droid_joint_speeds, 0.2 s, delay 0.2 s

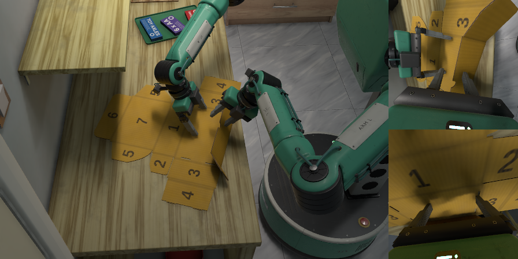R joints 80 6 -101 61 -68 82 -110, 595 37 18, -42 15 -90, -33 -94 0, 110. L joints 78 39 -101 124 38 -70 -12, 529 82 69, 52 -19 -83, -78 27 -56, 46. Torso joints 600. Base. Camera 686 908 1048, -6 -63 -78, -100 8 0

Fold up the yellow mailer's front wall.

[-0.01, 0.00, 0.00, -0.01, 0.00, 0.00, 0.00, 0.00, 0.03, 0.08, -0.10, 0.19, -0.08, -0.04, 0.12, 0.58, 0.005, 0.000, 0.000, 0.00]
